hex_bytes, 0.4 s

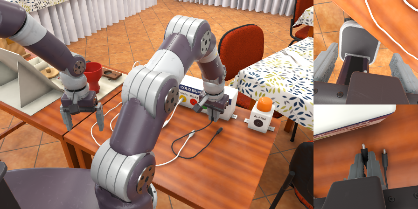R 206 627 770, 15 97 21, 81 0 -59, 10. L -243 550 640, 0 100 0, 100 0 -4, 94. Base. Camera 674, -1 59 81, 100 2 0

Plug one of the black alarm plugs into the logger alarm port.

80A81C7F082A7FB770FFF800800800800800800000800800800
